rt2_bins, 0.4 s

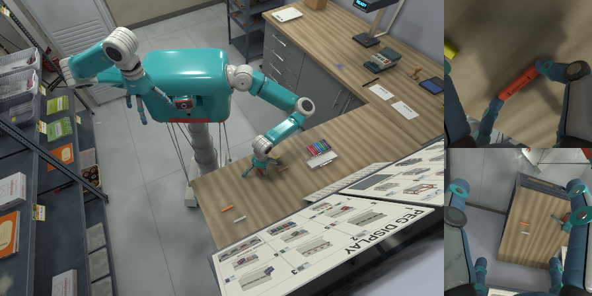R 353 -24 501, 0 0 -100, 0 100 0, 126, tips 0 -73 123, 72 0 123, 0 72 123, -72 0 123. L 323 366 15, 0 0 -100, 88 47 0, 56, tips 0 34 123, 92 0 111, 0 -35 123, -91 0 113. Base. Camera 873 300 1027, -55 -11 -83, -7 99 -8

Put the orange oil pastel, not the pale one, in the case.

0 128 128 128 128 128 128 0 128 128 128 128 128 128 128 128 128 128 128 128 117 152 152 128 125 128 171 128 128 128 125 128 130 128 128 128 130 128 130 128 128 128
